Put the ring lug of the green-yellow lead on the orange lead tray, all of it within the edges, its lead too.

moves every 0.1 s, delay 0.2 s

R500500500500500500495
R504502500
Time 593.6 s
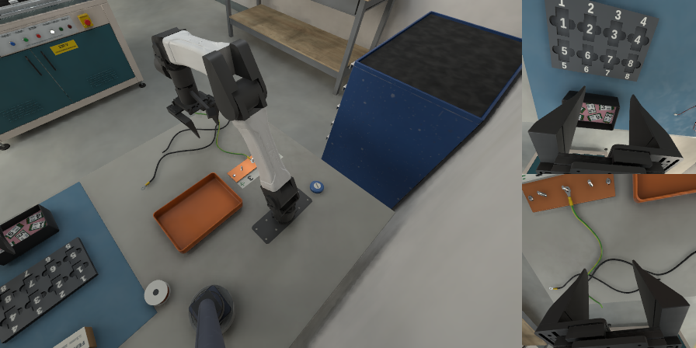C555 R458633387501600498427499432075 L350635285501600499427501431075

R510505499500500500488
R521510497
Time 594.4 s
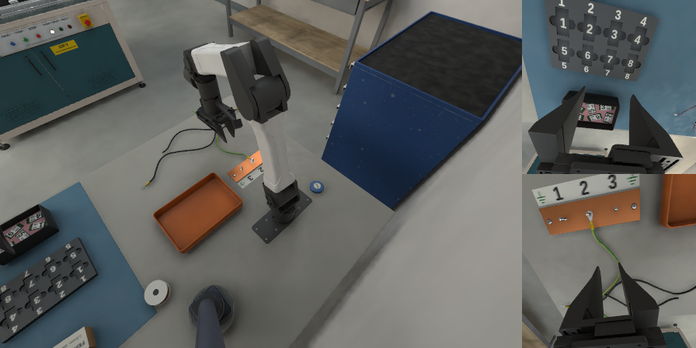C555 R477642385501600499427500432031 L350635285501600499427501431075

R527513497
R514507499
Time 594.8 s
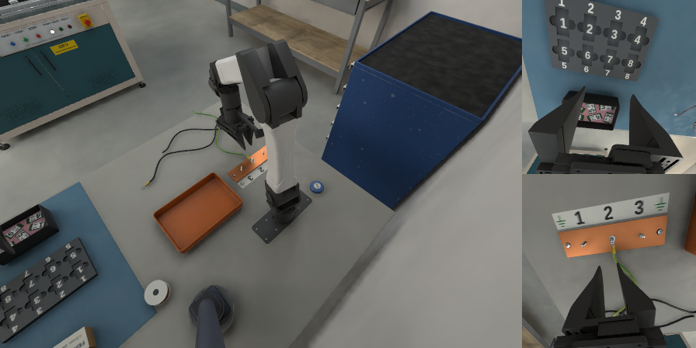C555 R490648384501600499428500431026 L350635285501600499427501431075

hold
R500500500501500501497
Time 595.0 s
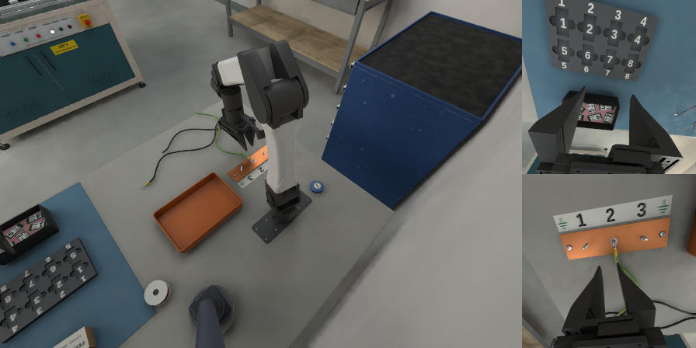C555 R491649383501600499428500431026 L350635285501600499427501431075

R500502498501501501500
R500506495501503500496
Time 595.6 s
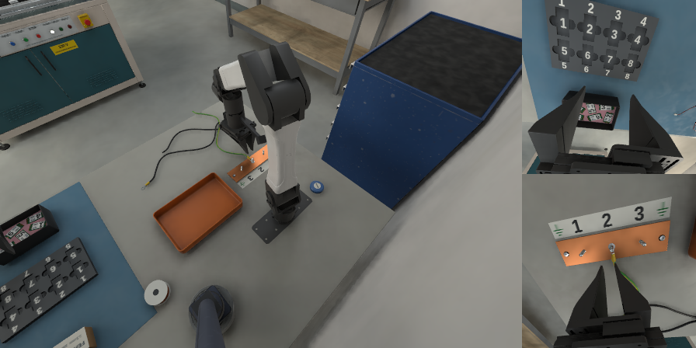C555 R491652381500600500425500434019 L350635285501600499427501431075

R499512499
R499510499
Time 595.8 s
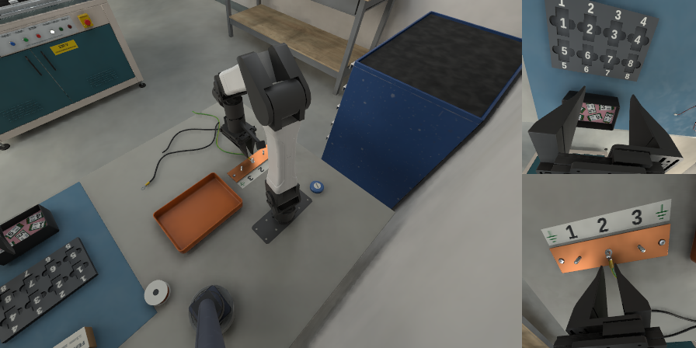C555 R490655379500600500424500435019 L350635285501600499427501431075

hold
hold
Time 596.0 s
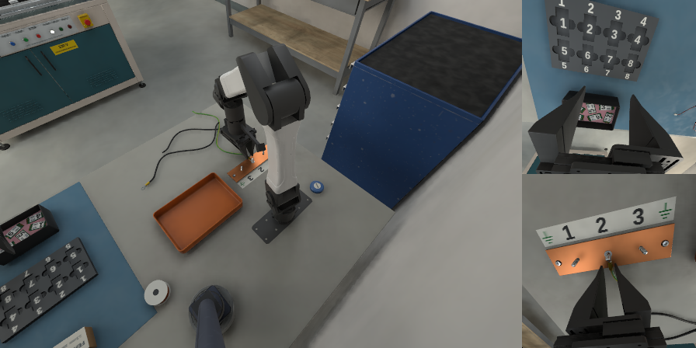C555 R490657379500600500424500435019 L350635285501600499427501431075

hold
R499502499500500500492
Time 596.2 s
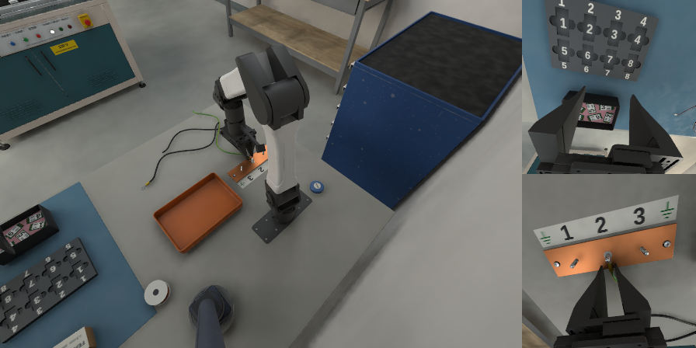C555 R490657380500600500424500435019 L350635285501600499427501431075

R499502499
hold
hold
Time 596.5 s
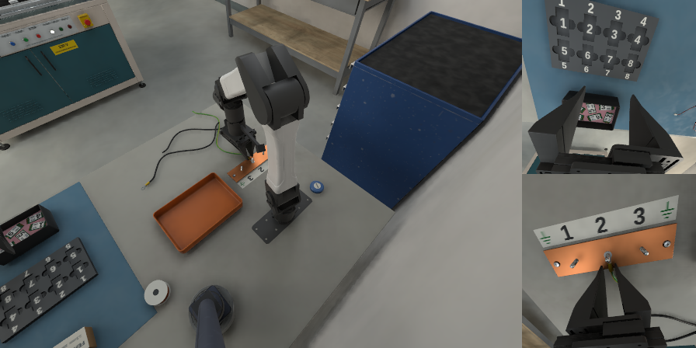C555 R490657380500600500424500435015 L350635285501600499427501431075

R500502499500501499489
R500501499
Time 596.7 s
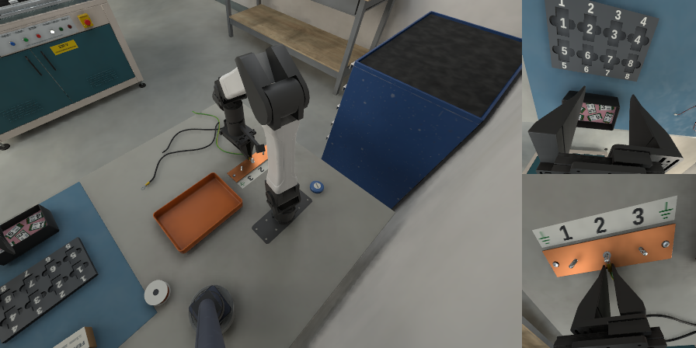C555 R490657379500600500424500435011 L350635285501600499427501431075

hold
R500501501500500500500
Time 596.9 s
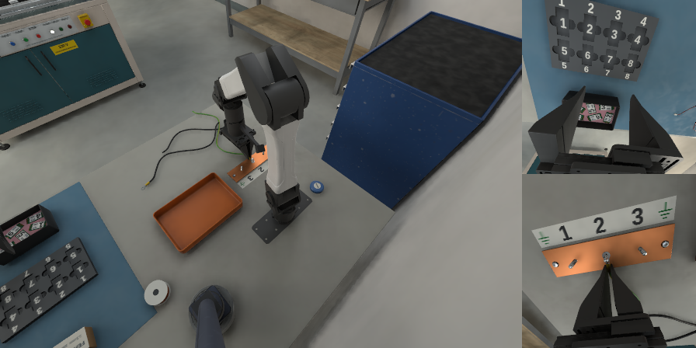C555 R490657379500600500424500435006 L350635285501600499427501431075

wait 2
R500499501
R501497501
R500494500
R499490501
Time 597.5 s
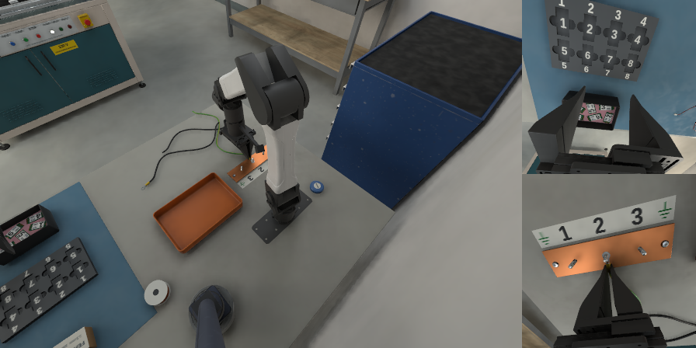C555 R490657379500600500423500436006 L350635285501600499427501431075

R499485501501500501500
R498481502501501502500
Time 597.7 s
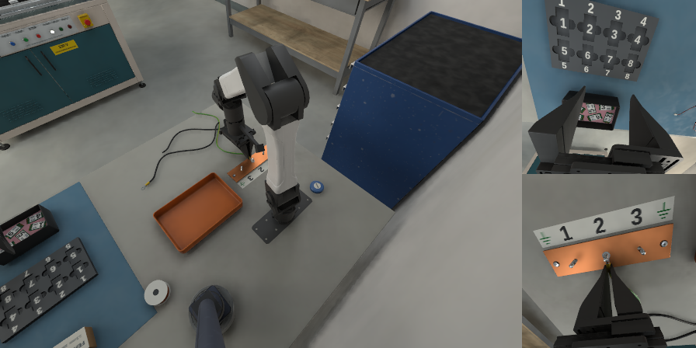C555 R490656379500600499424500436006 L350635285501600499427501431075

R495476503500502504500
R489471504500503506500
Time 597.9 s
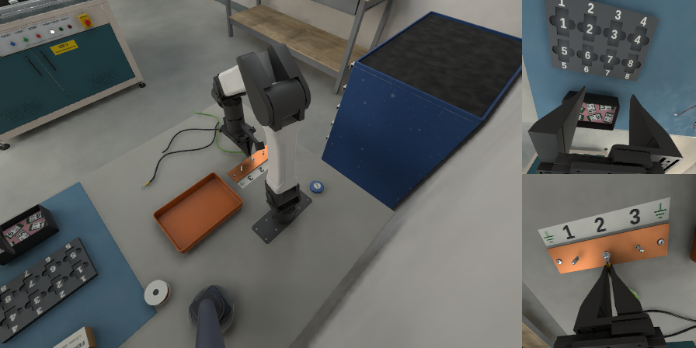C555 R490654379500600499423499436006 L350635285501600499427501431075

R485465505500505509500
R482463504500506511500
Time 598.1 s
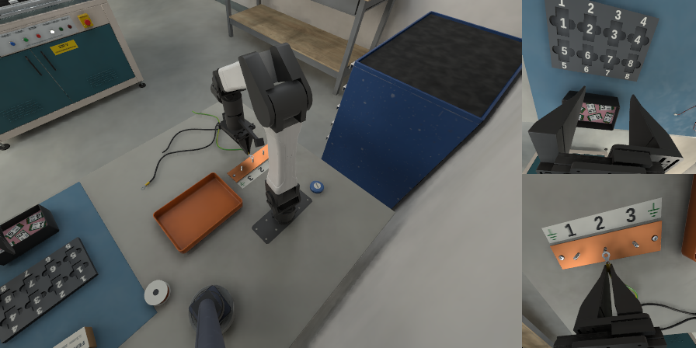C555 R489649379497600499423497437006 L350635285501600499427501431075

R477460504499508514500
R472458504499509516500
